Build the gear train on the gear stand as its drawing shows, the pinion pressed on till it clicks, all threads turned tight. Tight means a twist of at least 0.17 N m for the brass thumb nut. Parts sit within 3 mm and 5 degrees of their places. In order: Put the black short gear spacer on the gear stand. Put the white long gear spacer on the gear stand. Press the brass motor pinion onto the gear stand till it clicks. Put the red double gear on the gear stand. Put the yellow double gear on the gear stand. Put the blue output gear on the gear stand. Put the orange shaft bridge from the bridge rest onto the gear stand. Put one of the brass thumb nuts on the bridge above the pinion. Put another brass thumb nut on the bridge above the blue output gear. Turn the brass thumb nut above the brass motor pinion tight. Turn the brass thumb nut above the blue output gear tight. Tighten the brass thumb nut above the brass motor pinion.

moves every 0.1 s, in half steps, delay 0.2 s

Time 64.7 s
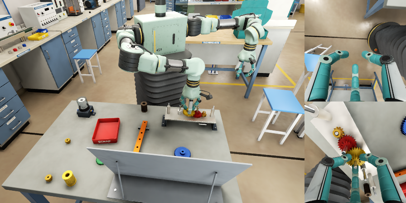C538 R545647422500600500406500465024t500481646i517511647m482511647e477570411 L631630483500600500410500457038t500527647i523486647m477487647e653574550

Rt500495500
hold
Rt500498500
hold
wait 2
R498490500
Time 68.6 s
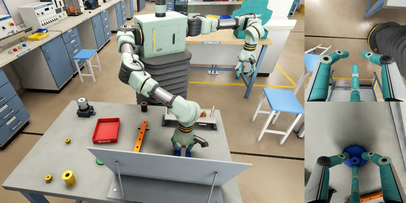C538 R530665371500600500406500465037t500474647i523513647m477513647e476584411 L631630483500600500409500457038t500527647i523486647m477487647e653574550

hold
Rt500504500i496498500m504498500
Rt500505500
Rt500505500i496498500m504497500
Rt500505500i496498500m504497500
Rt500505500i496498500m504497500
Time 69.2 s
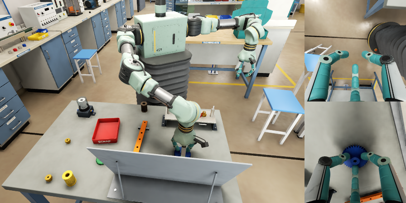C538 R530665371500600500406500465031t500477647i521512647m480512647e476584411 L631630483500600500410500457038t500527647i523486647m477487647e653574550

Rt500505500i496498500m505498500
Rt500499500i496497500m505498500
Rt500499500i496497500m500500499
Rt500504498i497498498m504497498
Rt500509497i493497496m508495496
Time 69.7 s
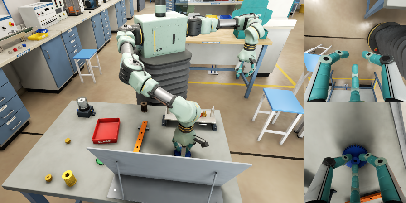C538 R530665371500600500406500465021t500482647i516509647m484509647e476584411 L631630483500600500409500457038t500527647i523486647m477487647e653574550

Rt500509497m509495496
R496494503
R496488503i493496496
R496478503m508494496
R497468505
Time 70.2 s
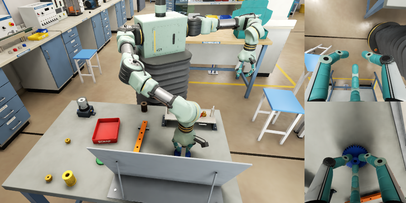C538 R530665371500600500406500465019t500483647i515509646m485509647e476584411 L631630483500600500409500457038t500527647i523486647m477487647e653574550

R499452514
R499438527
R498426547500498500500t500508496i492495496m510493495
R500420565t500509496i491494495m511493494
R501422581i490494495m511492494
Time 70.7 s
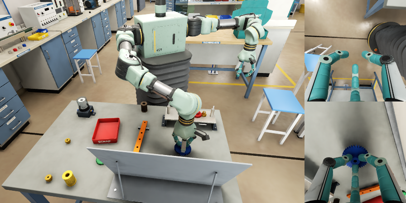C538 R531656373500600500406500465019t500483647i515509646m485509647e473578410 L631630483500600500409500457038t500527647i523486647m477487647e653574550

R502426589
R501432593502498500500
R502436597
R500442600
R503448603
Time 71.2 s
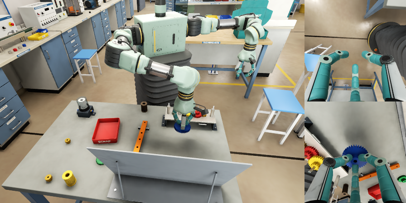C538 R531639392500600499407500464018t500483647i515509646m485509647e465565410 L631630483500600500410500457038t500527647i523486647m477487647e653574550

R503456605500498500500
R503466605
R501484595
R500500577
R499516551
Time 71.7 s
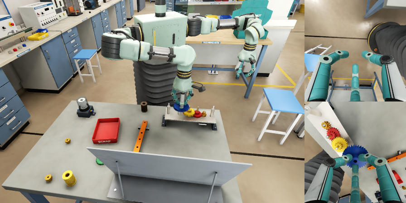C538 R532629415500600499407500463018t500483647i515509646m485509647e462557411 L631630483500600500409500457038t500527647i523486647m477487647e653574550

R499520527
R498514511
hold
hold
hold
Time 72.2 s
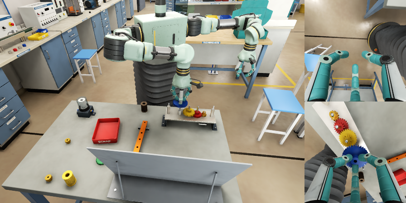C538 R532632424500600499407500463018t500483647i515509646m485509647e464558411 L631630483500600500410500457038t500527647i523486647m477487647e653574550

R498504500502494500500
R500508500502490500500
R500512500502488502500
R500510502500488502500
R498508502
R498508500
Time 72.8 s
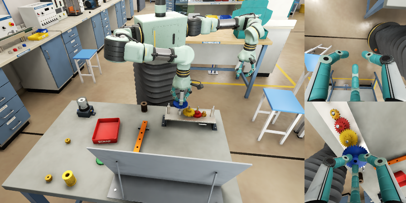C538 R533634424500600501409500458018t500483647i515509646m485509647e465560411 L631630483500600500409500457038t500527647i523486647m477487647e653574550

R496508501
R496512501
R496520501500500498500
R498526502
R498526502
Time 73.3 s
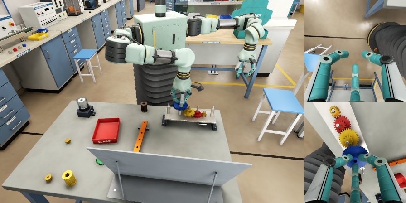C538 R533637424499600500411499455018t500483647i515509646m485509647e466561411 L631630483500600500410500457038t500527647i523486647m477487647e653574550

R498518502
R498514500
R498512502
R498510502
R498508502
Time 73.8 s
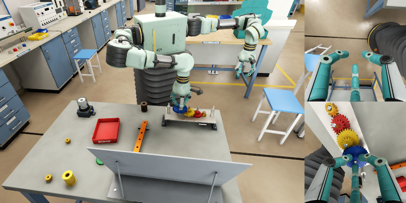C538 R533642424500600500411500455018t500483647i515509646m485509647e466565410 L631630483500600500409500457038t500527647i523486647m477487647e653574550

hold
hold
R498502500t500507497i493496497m508494496
Rt500502499i497498499m503498499
R498500500t500499500i501500500m499500500
Rt500498500i502501500m498501500
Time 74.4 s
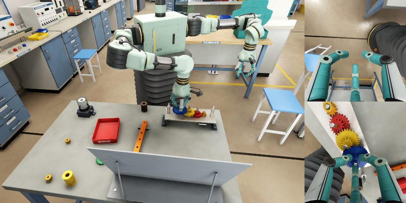C538 R533644424500600500411500455019t500484646i515509646m485509647e466566410 L631630483500600500409500457038t500527647i523486647m477487647e653574550

Rt500497500i503502500m497501500
Rt500496500i504502500m496502500
R496500503t500490500i508504500m492504500
Rt500489500i509505500m492505500
Rt500490500i509505500m492504500
Ri507503501
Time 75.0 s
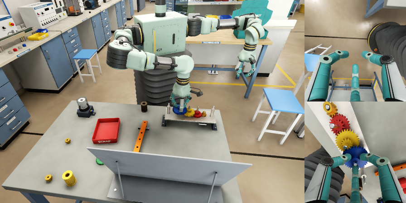C538 R533644424500600500411500455029t500478646i519511646m481511646e466566410 L631630483500600500410500457038t500527647i523486647m477487647e653574550

Rt500499501i502501501m498501501
Rt500503500i497498500m503498500
Rt500507499i492495498m509495498
Rt500509497i489493496m512493496
Rt500508497i490494496m510494496
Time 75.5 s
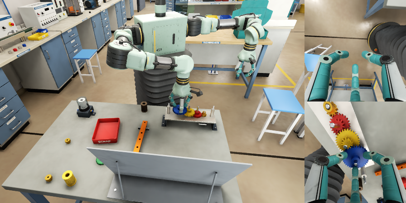C538 R533644424500600500411500455044t500470647i526515646m474515646e466566410 L631630483500600500409500457038t500527647i523486647m477487647e653574550

Rt500497501i504503502m495503502
R498494500m492505504
R498482500i507504503m492505503
R496470501t500498501
R491450498500504500500i501500501m499501500
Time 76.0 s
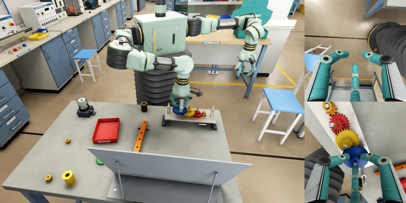C538 R533644424500600500411500455033t500475645i521512645m479512646e466566410 L631630483500600500409500457038t500527647i523486647m477487647e653574550

R480436491500510500500
R451440474500518500500
R423454457500526500500m501499500
R400474443500530500500
R393490438500530500500
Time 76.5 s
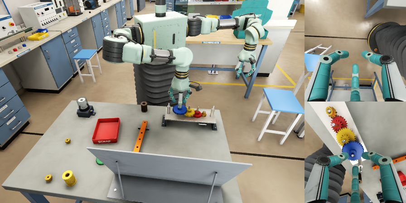C538 R530634422500600500408500460039t500473646i524513647m476514647e461559411 L631630483500600500410500457038t500527647i523486647m477487647e653574550

R391504437500530500500
R393514438500530502500
R393524440500532502500
R395530440500532500500
R398540441498532500500
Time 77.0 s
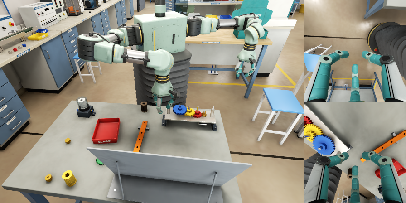C538 R506632408500600501402500483039t500473646i524513647m477513647e437559414 L631630483500600500409500457038t500527647i523486647m477487647e653574550

R404546444498530500500
R418552454498526502500
R437552465500522500500
R462544481500516500500
R480534491500510500500
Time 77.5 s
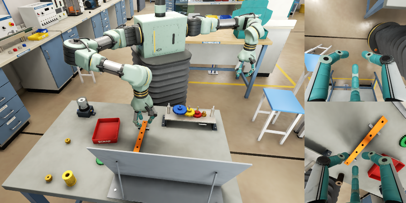C538 R485642395500600500400500507039t500473646i524513647m477513647e421566419 L631630483500600500410500457038t500527647i523486647m477487647e653574550

R493518497
R498506500498502500500
hold
R499498504
R498498502
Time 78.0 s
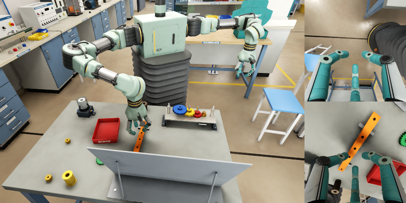C538 R480649392500600501401500515039t500473646i524513647m477513647e418570420 L631630483500600500410500457038t500527647i523486647m477487647e653574550

Rt500496500i503502500m496502500
R498502502500502500500
R496510503
R496522503500504500500
R494532503
